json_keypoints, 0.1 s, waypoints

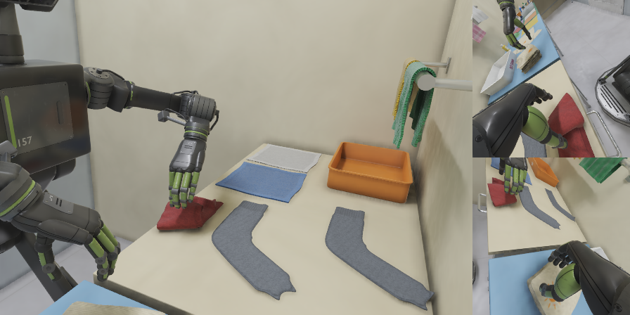R 424 -212 945, 1 0 -100, 70 71 1, 48, tips 15 15 124, 21 78 126, 4 78 125, -13 79 121, -27 81 109. L 378 154 908, -1 6 -100, -16 99 6, 88, tips 15 6 124, 20 -95 127, 4 -99 125, -12 -100 121, -27 -98 106. Base. Camera 800 -518 1293, -36 87 -34, 91 40 5
{"right": {"points": [423.0, -212.7, 1064.5, 400.2, -236.5, 944.2, 448.2, -188.0, 944.8], "thumb": [15.0, 15.1, 124.1], "index": [20.9, 78.4, 125.5], "middle": [3.8, 78.2, 125.4], "ring": [-12.7, 78.6, 121.1], "little": [-27.4, 80.9, 109.3]}, "left": {"points": [379.2, 146.7, 1027.9, 369.3, 206.9, 911.3, 386.6, 100.5, 904.9], "thumb": [14.6, 5.8, 124.5], "index": [20.4, -94.9, 127.3], "middle": [4.2, -99.5, 125.2], "ring": [-12.5, -99.8, 121.5], "little": [-27.4, -98.1, 105.6]}, "base": [0.0, 0.0, 0.000]}

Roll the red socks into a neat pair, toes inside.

{"right": {"points": [423.2, -213.5, 1064.3, 400.0, -237.5, 943.9, 448.7, -188.3, 944.7], "thumb": [15.4, 15.0, 124.2], "index": [20.6, 79.1, 125.2], "middle": [3.8, 78.7, 125.4], "ring": [-12.6, 78.7, 121.1], "little": [-27.6, 81.2, 109.4]}, "left": {"points": [379.6, 127.6, 1027.6, 365.8, 199.5, 918.5, 386.0, 95.7, 900.3], "thumb": [14.9, 5.4, 125.1], "index": [21.0, -98.7, 126.1], "middle": [4.4, -98.9, 125.6], "ring": [-12.3, -99.9, 121.1], "little": [-28.2, -98.3, 105.4]}, "base": [0.4, 0.7, 0.000]}
